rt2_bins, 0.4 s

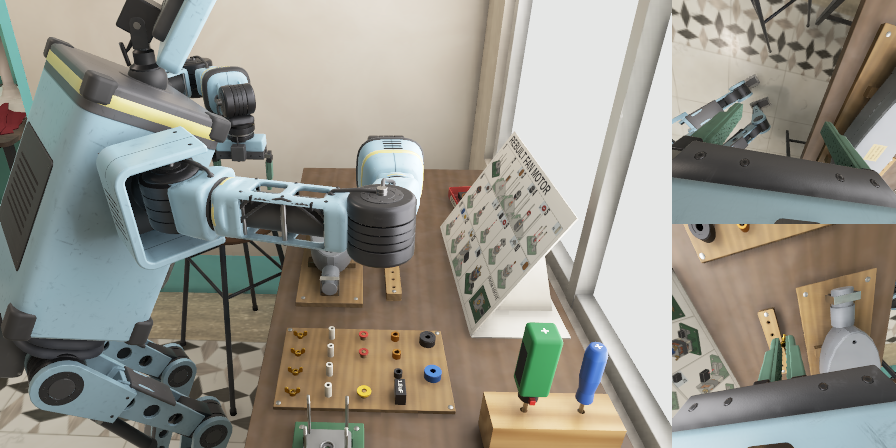R 462 -287 98, -1 -1 -100, -81 59 0, 8. L 343 99 125, 0 0 -100, 80 -60 0, 110. Base. Camera -166 -1051 716, 49 72 -49, 83 -56 0

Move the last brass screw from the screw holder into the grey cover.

0 94 176 142 128 128 128 255 128 128 128 128 128 128 0 128 128 128
